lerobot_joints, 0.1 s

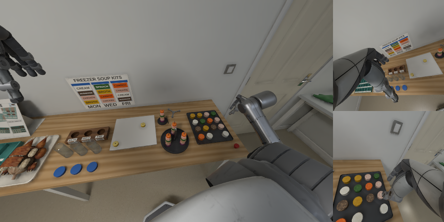R joints -20 42 35 121 33 -81 53, 377 -679 246, 25 15 -96, 53 -85 0, 22, tips 14 24 134, 16 78 135, 7 47 80, -11 44 71. L joints 112 67 -61 113 -87 97 -107, 473 117 636, 0 0 -100, -100 0 0, 104, tips 9 10 133, 25 -112 135, 6 -113 135, -11 -113 131. Torso joints 921. Base. Head -29 44. Camera 125 -42 763, 62 -35 -70, -49 -87 0
{"right_j1.pos": -19.6, "right_j2.pos": 41.5, "right_j3.pos": 35.3, "right_j4.pos": 121.1, "right_j5.pos": 33.5, "right_j6.pos": -81.0, "right_j7.pos": 53.5, "right_grip.pos": 21, "right_thumb_x.pos": 14.2, "right_thumb_y.pos": 24.0, "right_thumb_z.pos": 133.7, "right_index_x.pos": 16.5, "right_index_y.pos": 78.0, "right_index_z.pos": 135.5, "right_middle_x.pos": 6.6, "right_middle_y.pos": 47.0, "right_middle_z.pos": 79.9, "right_ring_x.pos": -10.9, "right_ring_y.pos": 43.6, "right_ring_z.pos": 71.2, "left_j1.pos": 111.9, "left_j2.pos": 66.7, "left_j3.pos": -61.0, "left_j4.pos": 113.4, "left_j5.pos": -86.8, "left_j6.pos": 97.1, "left_j7.pos": -107.3, "left_grip.pos": 100, "left_thumb_x.pos": 8.8, "left_thumb_y.pos": 9.9, "left_thumb_z.pos": 133.1, "left_index_x.pos": 24.9, "left_index_y.pos": -112.5, "left_index_z.pos": 134.8, "left_middle_x.pos": 6.5, "left_middle_y.pos": -112.6, "left_middle_z.pos": 135.3, "left_ring_x.pos": -11.3, "left_ring_y.pos": -113.2, "left_ring_z.pos": 131.3, "t1.pos": 920.9, "forward.pos": 0.0, "left.pos": 0.0, "turn_left.pos": 0.0, "pan.pos": -29.3, "tilt.pos": 44.4}

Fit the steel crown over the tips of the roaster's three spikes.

{"right_j1.pos": -19.6, "right_j2.pos": 41.5, "right_j3.pos": 35.3, "right_j4.pos": 121.1, "right_j5.pos": 33.5, "right_j6.pos": -81.0, "right_j7.pos": 53.5, "right_grip.pos": 23, "right_thumb_x.pos": 14.2, "right_thumb_y.pos": 22.0, "right_thumb_z.pos": 134.7, "right_index_x.pos": 16.5, "right_index_y.pos": 81.0, "right_index_z.pos": 136.5, "right_middle_x.pos": 6.6, "right_middle_y.pos": 47.2, "right_middle_z.pos": 80.2, "right_ring_x.pos": -10.9, "right_ring_y.pos": 43.6, "right_ring_z.pos": 71.3, "left_j1.pos": 111.8, "left_j2.pos": 66.8, "left_j3.pos": -61.0, "left_j4.pos": 113.4, "left_j5.pos": -86.8, "left_j6.pos": 97.1, "left_j7.pos": -107.3, "left_grip.pos": 100, "left_thumb_x.pos": 8.8, "left_thumb_y.pos": 9.9, "left_thumb_z.pos": 133.1, "left_index_x.pos": 24.9, "left_index_y.pos": -112.5, "left_index_z.pos": 134.8, "left_middle_x.pos": 6.5, "left_middle_y.pos": -112.6, "left_middle_z.pos": 135.3, "left_ring_x.pos": -11.3, "left_ring_y.pos": -113.2, "left_ring_z.pos": 131.3, "t1.pos": 920.9, "forward.pos": 0.0, "left.pos": 0.2, "turn_left.pos": 0.0, "pan.pos": -29.3, "tilt.pos": 44.4}
